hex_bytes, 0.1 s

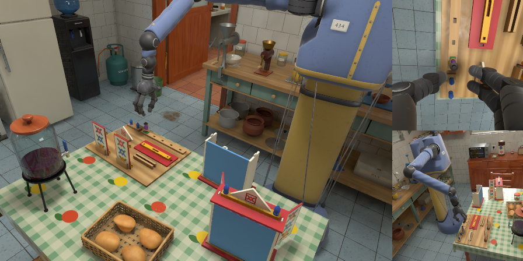R -230 713 1269, -8 99 -10, -58 -13 -80, 37, tips 0 -30 177, 15 29 178, -15 29 178. Base. Camera 880, 3 55 84, 100 -6 0

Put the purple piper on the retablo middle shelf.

7F57E687E8027FF81CC16800800800800800800800800800800800800
